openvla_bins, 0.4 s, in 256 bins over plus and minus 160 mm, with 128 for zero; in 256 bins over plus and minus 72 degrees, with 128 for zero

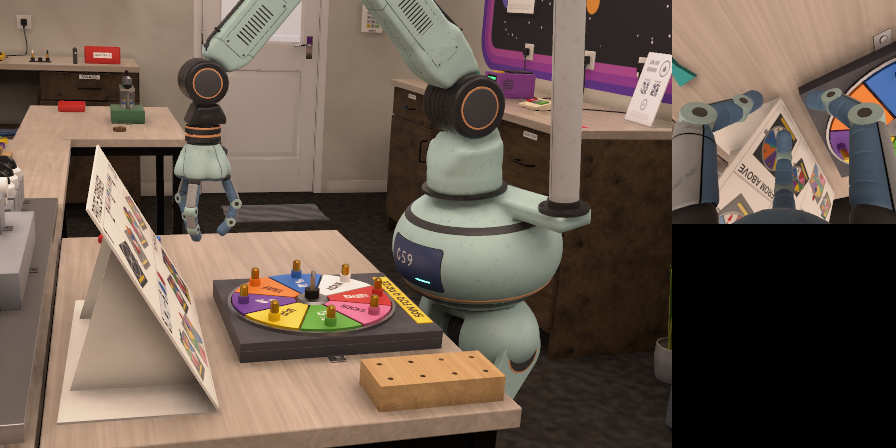R -229 7 1432, -4 97 26, 75 20 -63, 48, tips 0 -32 147, 28 16 147, -28 16 147. Base. Camera 500, 5 -97 -26

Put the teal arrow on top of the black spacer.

50 126 177 128 129 128 85 128 128 128 128 128 128 128 128 128 128 128 128
